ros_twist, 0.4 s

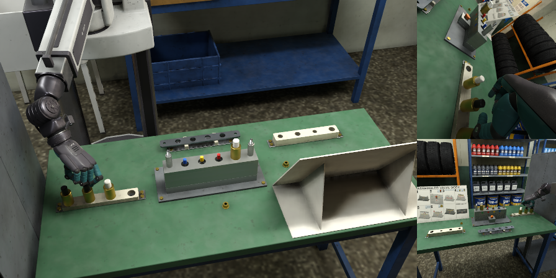R 649 -55 85, 25 -18 -95, 58 82 0, 19, tips 17 22 105, 17 75 105, 6 36 86, -8 32 78, -18 32 70. Base. Camera 1531 130 1014, -72 14 -68, 21 98 -1

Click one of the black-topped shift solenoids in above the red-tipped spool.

twist: {linear: {x: 0.002, y: 0.010, z: -0.033}, angular: {x: 0.00, y: 0.00, z: 0.00}}
gripper: {position: 0.011}
thumb: {thumb_x: 0.001, thumb_y: 0.011, thumb_z: -0.002}
index: {index_x: 0.002, index_y: -0.011, index_z: 0.000}
middle: {middle_x: 0.000, middle_y: 0.000, middle_z: 0.000}
ring: {ring_x: 0.000, ring_y: 0.000, ring_z: 0.000}
little: {little_x: 0.000, little_y: 0.000, little_z: 0.000}
cmd_vel: {linear: {x: 0.000, y: 0.000}, angular: {z: 0.000}}
